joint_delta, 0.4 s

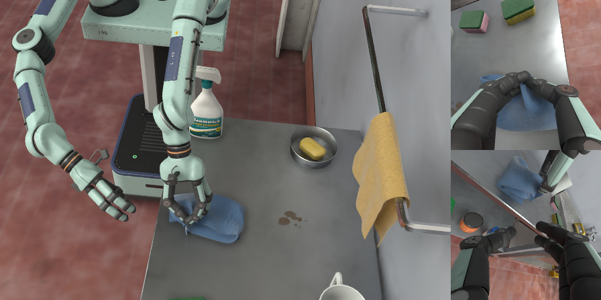R joints 22 98 78 47 -67 49 -38, 872 52 925, 37 80 -47, 71 9 70, 36, tips 0 -30 176, 15 29 178, -15 29 178. L joints -15 68 -26 56 -27 39 94, 892 226 950, 47 19 -86, 0 -98 -22, 0, tips 0 10 175, 15 -1 175, -15 -20 178. Torso joints 585. Camera 1562 323 2033, -64 -2 -77, -8 100 5

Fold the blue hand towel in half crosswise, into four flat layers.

R500500500501500499501501t500500500i500499500m500499500 L475463489561499483516500t500494497i500503499m500507498
